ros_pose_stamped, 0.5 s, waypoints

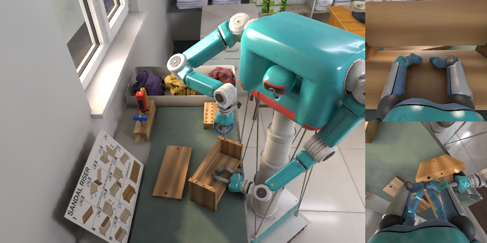R 267 -112 203, 0 0 -100, 65 76 0, 3, tips 0 -7 123, 7 0 122, 0 9 123, -11 0 122. L 377 -33 58, 42 -91 -6, -63 -34 69, 19, tips 0 18 121, 19 0 123, 0 -14 122, -13 0 122. Base. Camera 870 534 1090, -38 -63 -68, -82 57 -7
right_pose: {position: {x: 0.2675, y: -0.1118, z: 0.2025}, orientation: {x: -0.345, y: -0.939, z: 0.001, w: 0.002}}
right_gripper: {position: 0.0026}
right_thumb: {thumb_x: 0.0000, thumb_y: -0.0070, thumb_z: 0.1226}
right_index: {index_x: 0.0067, index_y: 0.0000, index_z: 0.1224}
right_middle: {middle_x: 0.0000, middle_y: 0.0090, middle_z: 0.1230}
right_ring: {ring_x: -0.0106, ring_y: 0.0000, ring_z: 0.1223}
left_pose: {position: {x: 0.3773, y: -0.0331, z: 0.0584}, orientation: {x: 0.717, y: -0.134, z: 0.397, w: 0.558}}
left_gripper: {position: 0.0186}
left_thumb: {thumb_x: 0.0000, thumb_y: 0.0182, thumb_z: 0.1214}
left_index: {index_x: 0.0193, index_y: 0.0000, index_z: 0.1226}
left_middle: {middle_x: 0.0000, middle_y: -0.0137, middle_z: 0.1224}
left_ring: {ring_x: -0.0134, ring_y: 0.0000, ring_z: 0.1218}
base: {forward: 0.0000, left: 0.0000, turn_left: 0.000}

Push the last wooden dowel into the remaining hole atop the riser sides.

right_pose: {position: {x: 0.2686, y: -0.1102, z: 0.2005}, orientation: {x: -0.345, y: -0.939, z: -0.001, w: 0.001}}
right_gripper: {position: 0.0000}
right_thumb: {thumb_x: 0.0000, thumb_y: -0.0007, thumb_z: 0.1193}
right_index: {index_x: 0.0026, index_y: 0.0000, index_z: 0.1211}
right_middle: {middle_x: -0.0010, middle_y: -0.0011, middle_z: 0.1179}
right_ring: {ring_x: -0.0026, ring_y: 0.0000, ring_z: 0.1183}
left_pose: {position: {x: 0.3778, y: -0.0333, z: 0.0603}, orientation: {x: 0.717, y: -0.132, z: 0.395, w: 0.560}}
left_gripper: {position: 0.0043}
left_thumb: {thumb_x: 0.0000, thumb_y: -0.0098, thumb_z: 0.1013}
left_index: {index_x: -0.0227, index_y: -0.0010, index_z: 0.0836}
left_middle: {middle_x: -0.0010, middle_y: 0.0263, middle_z: 0.0804}
left_ring: {ring_x: 0.0256, ring_y: -0.0010, ring_z: 0.0818}
base: {forward: -0.0008, left: 0.0000, turn_left: 0.000}
